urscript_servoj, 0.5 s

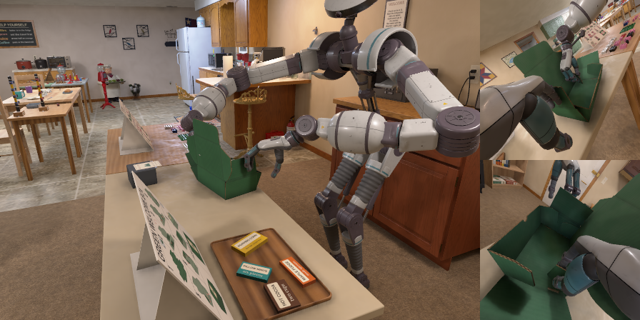R joints 99 32 -98 72 120 -53 -72, 775 -77 38, 1 0 -100, -7 100 0, 0, tips 25 46 153, 31 66 154, 6 59 150. L joints 59 64 -58 126 35 -40 34, 615 164 116, 23 -16 -96, -79 55 -28, 77, tips 21 -9 153, 29 -105 155, 6 -107 155. Torso joints 474. Base. Camera 1126 1207 586, -35 -87 -35, -93 38 -2
servoj([1.7278, 0.5670, -1.7178, 1.2489, 2.0986, -0.9166, -1.2504]) # right
rq_move(255) # right
set_thumb([0.025, 0.046, 0.153]) # right
set_index([0.031, 0.066, 0.154]) # right
set_middle([0.006, 0.059, 0.150]) # right
servoj([1.0217, 1.1086, -1.0084, 2.1906, 0.6021, -0.6907, 0.5982]) # left
rq_move(91) # left
set_thumb([0.021, -0.009, 0.153]) # left
set_index([0.029, -0.105, 0.155]) # left
set_middle([0.006, -0.107, 0.155]) # left
set_torso([0.474])
set_base([0.000, 0.000, 0.0000])

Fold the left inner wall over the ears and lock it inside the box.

servoj([1.7105, 0.5492, -1.7158, 1.2159, 2.1070, -0.9291, -1.2783]) # right
set_thumb([0.025, 0.076, 0.140]) # right
set_index([0.029, 0.049, 0.146]) # right
set_middle([0.007, 0.057, 0.149]) # right
servoj([0.8518, 0.9420, -0.8914, 2.2932, 0.1542, -1.0996, 0.9998]) # left
rq_move(61) # left
set_thumb([0.021, -0.004, 0.153]) # left
set_index([0.030, -0.117, 0.154]) # left
set_middle([0.006, -0.112, 0.154]) # left
set_base([0.000, 0.000, -0.0002])
